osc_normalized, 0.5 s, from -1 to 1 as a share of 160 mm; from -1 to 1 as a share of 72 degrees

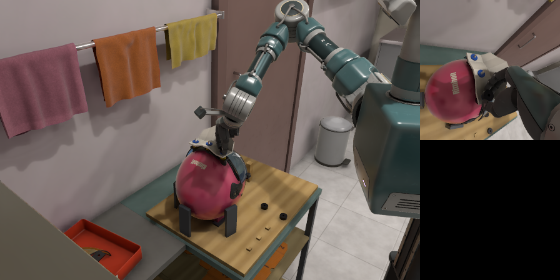R 435 -268 1084, 1 1 -100, 33 -95 -1, 20, tips 15 30 124, 23 64 125, 6 65 125, -10 43 56, -22 42 51. Base. Camera 330 646 1639, 14 -86 -50, -99 -16 0

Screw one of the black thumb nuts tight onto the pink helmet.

[0.002, 0.003, 0.002, 0.000, 0.000, 0.000, 0.88, -0.004, -0.030, 0.012, -0.002, 0.012, 0.000, 0.002, 0.013, 0.003, 0.000, 0.000, 0.000, 0.000, 0.000, 0.000, 0.000, 0.000, 0.000]
